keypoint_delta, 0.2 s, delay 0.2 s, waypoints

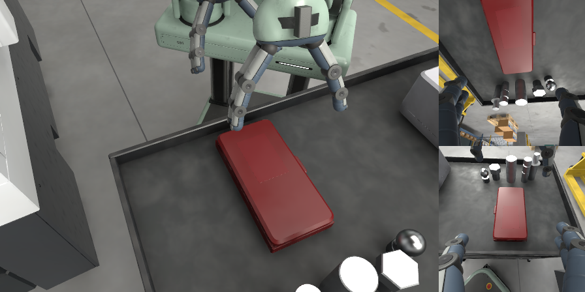R 27 348 444, 25 72 -65, -90 -7 -43, 126, tips 0 -75 146, 12 74 147, -12 74 147. L 91 326 299, 7 91 -41, 98 1 19, 126, tips 0 75 145, 12 -74 147, -12 -74 147. Camera 1423, -1 81 59, 100 1 0

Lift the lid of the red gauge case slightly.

R500544500500500501501500500i500500500 L500544500
